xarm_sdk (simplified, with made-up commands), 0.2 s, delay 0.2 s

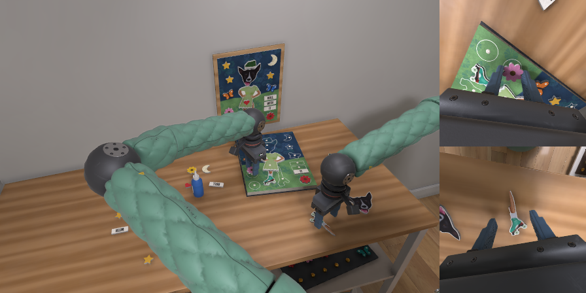R 509 -25 36, 0 0 -100, -31 95 0, 63. L 789 110 47, 0 0 -100, 98 19 0, 35. Base. Camera 5 417 835, 76 -19 -63, -29 -96 -7
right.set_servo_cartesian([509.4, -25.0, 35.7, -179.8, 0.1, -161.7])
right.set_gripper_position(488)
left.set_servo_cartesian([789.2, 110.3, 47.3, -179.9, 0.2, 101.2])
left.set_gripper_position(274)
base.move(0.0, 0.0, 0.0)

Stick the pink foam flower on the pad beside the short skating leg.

right.set_servo_cartesian([508.0, -24.0, 24.1, -179.8, 0.0, -162.2])
right.set_gripper_position(217)
left.set_servo_cartesian([789.3, 109.7, 38.3, -179.9, 0.1, 101.2])
left.set_gripper_position(235)
base.move(0.0, 0.1, 0.0)
